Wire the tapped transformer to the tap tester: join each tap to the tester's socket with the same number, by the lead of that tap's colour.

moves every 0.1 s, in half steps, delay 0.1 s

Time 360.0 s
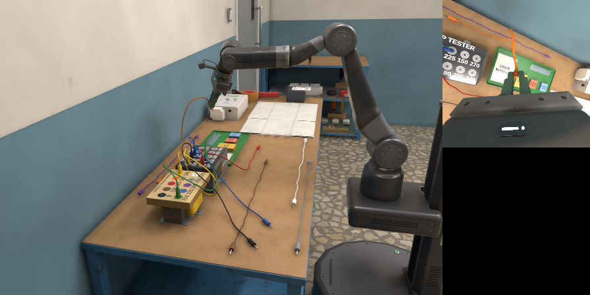C522 R486601601462590522490472595011e596536564

R498504385474532537500
R496518388478528533500
R498530391483522526500
R498546404488514516500
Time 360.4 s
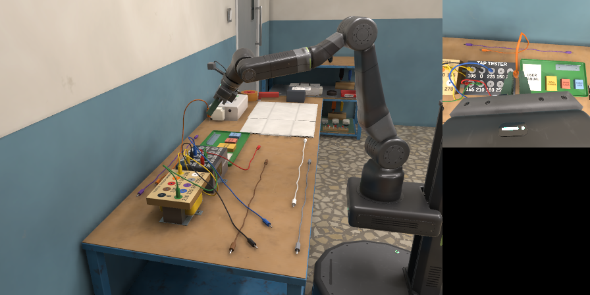C522 R485602576444580519519490598011e606532557

R500558419493506509500
R501568443
R503566463
R504556481
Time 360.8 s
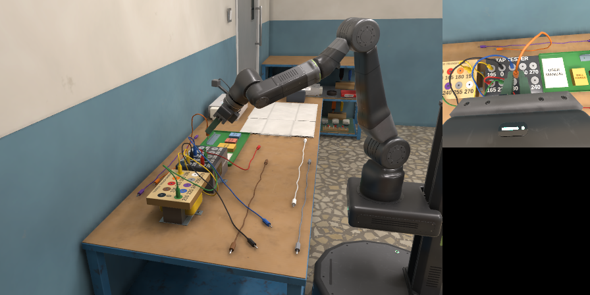C522 R484614559438577519526497597011e604533551

R503542494
R502526500
R502514502
hold
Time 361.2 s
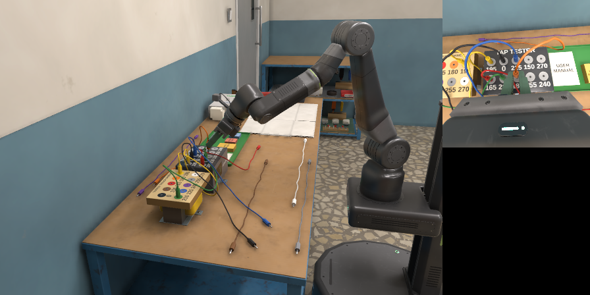C522 R485624556438577518526497597011e600535550

hold
hold
hold
hold
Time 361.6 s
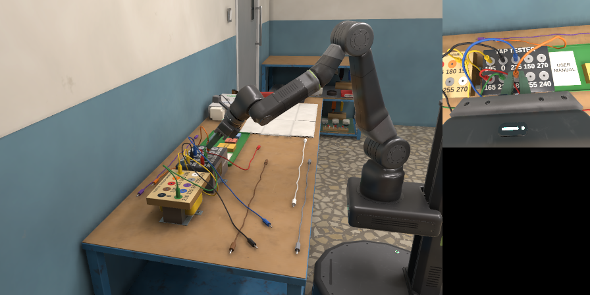C522 R485625556438577518526497597011e600535550

R502498504
hold
hold
hold
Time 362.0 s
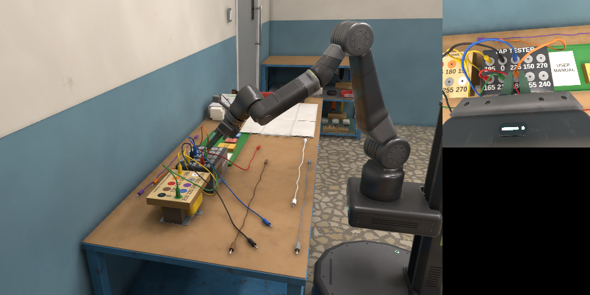C522 R485625556438577518526497597011e600535550

R502502502500502500500
R500506502
R500510502500500502500
R502512502
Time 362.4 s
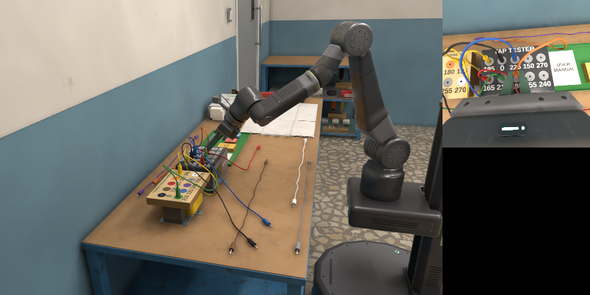C522 R484626556439577519526497596011e599535550

R502512500
R502512500
R502514500
hold
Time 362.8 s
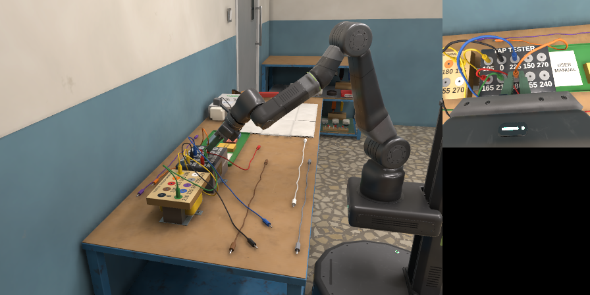C522 R485627557437575519526497596011e599535550

hold
R502502500
R502494498
R502492498
